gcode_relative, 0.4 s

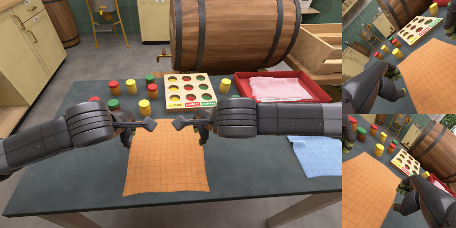R 420 -111 85, 0 3 -100, 100 5 0, 32, tips 15 24 125, 21 71 126, 4 71 125, -12 71 122, -28 73 109. L 421 103 84, 0 -3 -100, -100 5 0, 31, tips 15 -24 125, 21 -70 126, 4 -70 125, -12 -70 122, -27 -73 109. Base. Head -3 42. Camera 118 -4 512, 68 -4 -73, -5 -100 0

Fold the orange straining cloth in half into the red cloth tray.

T1 G91 G1 X0.0 Y-4.5 Z-34.6 A-0.1 B-0.6 C-0.5 S31.9
T2 G91 G1 X0.8 Y-3.5 Z-34.3 A0.0 B-0.4 C0.0 S31.3
